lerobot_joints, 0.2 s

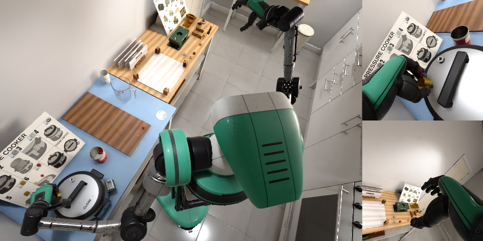R joints 83 35 -28 103 55 -90 24, 519 -146 1506, 47 18 -86, 81 30 51, 77, tips 15 1 124, 21 92 126, 4 93 125, -13 93 121, -27 93 108. L joints -45 23 89 87 78 -83 -57, 1 698 1029, 0 1 -100, -96 -27 0, 23, tips 15 -27 124, 21 -64 125, 4 -65 125, -12 -60 121, -28 -62 109. Torso joints 420. Base. Camera -162 290 1986, 43 -19 -88, -18 -98 13
{"right_j1.pos": 83.2, "right_j2.pos": 34.8, "right_j3.pos": -27.8, "right_j4.pos": 102.6, "right_j5.pos": 55.2, "right_j6.pos": -90.1, "right_j7.pos": 23.6, "right_grip.pos": 80, "right_thumb_x.pos": 14.6, "right_thumb_y.pos": 1.0, "right_thumb_z.pos": 124.5, "right_index_x.pos": 21.2, "right_index_y.pos": 92.4, "right_index_z.pos": 125.5, "right_middle_x.pos": 4.4, "right_middle_y.pos": 92.7, "right_middle_z.pos": 125.5, "right_ring_x.pos": -12.6, "right_ring_y.pos": 92.7, "right_ring_z.pos": 121.5, "right_little_x.pos": -27.5, "right_little_y.pos": 92.7, "right_little_z.pos": 107.9, "left_j1.pos": -44.7, "left_j2.pos": 23.5, "left_j3.pos": 89.3, "left_j4.pos": 87.4, "left_j5.pos": 77.9, "left_j6.pos": -83.3, "left_j7.pos": -57.1, "left_grip.pos": 24, "left_thumb_x.pos": 15.0, "left_thumb_y.pos": -27.2, "left_thumb_z.pos": 123.9, "left_index_x.pos": 20.7, "left_index_y.pos": -64.3, "left_index_z.pos": 124.8, "left_middle_x.pos": 3.8, "left_middle_y.pos": -65.5, "left_middle_z.pos": 125.1, "left_ring_x.pos": -12.3, "left_ring_y.pos": -60.0, "left_ring_z.pos": 121.3, "left_little_x.pos": -27.7, "left_little_y.pos": -62.0, "left_little_z.pos": 109.1, "t1.pos": 419.9, "forward.pos": 0.0, "left.pos": 0.0, "turn_left.pos": 0.0}

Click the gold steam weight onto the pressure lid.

{"right_j1.pos": 83.2, "right_j2.pos": 34.8, "right_j3.pos": -27.8, "right_j4.pos": 102.6, "right_j5.pos": 55.2, "right_j6.pos": -90.1, "right_j7.pos": 23.6, "right_grip.pos": 79, "right_thumb_x.pos": 14.7, "right_thumb_y.pos": 1.1, "right_thumb_z.pos": 124.5, "right_index_x.pos": 21.2, "right_index_y.pos": 92.1, "right_index_z.pos": 125.5, "right_middle_x.pos": 4.4, "right_middle_y.pos": 92.7, "right_middle_z.pos": 125.5, "right_ring_x.pos": -12.5, "right_ring_y.pos": 92.1, "right_ring_z.pos": 122.0, "right_little_x.pos": -27.6, "right_little_y.pos": 94.1, "right_little_z.pos": 107.8, "left_j1.pos": -44.3, "left_j2.pos": 23.2, "left_j3.pos": 88.7, "left_j4.pos": 86.8, "left_j5.pos": 77.7, "left_j6.pos": -82.7, "left_j7.pos": -57.8, "left_grip.pos": 8, "left_thumb_x.pos": 18.6, "left_thumb_y.pos": -49.2, "left_thumb_z.pos": 116.9, "left_index_x.pos": 20.9, "left_index_y.pos": -53.0, "left_index_z.pos": 121.2, "left_middle_x.pos": 3.9, "left_middle_y.pos": -57.6, "left_middle_z.pos": 122.7, "left_ring_x.pos": -12.4, "left_ring_y.pos": -59.9, "left_ring_z.pos": 121.3, "left_little_x.pos": -26.9, "left_little_y.pos": -62.2, "left_little_z.pos": 109.1, "t1.pos": 419.9, "forward.pos": 0.0, "left.pos": 0.0, "turn_left.pos": 0.0}
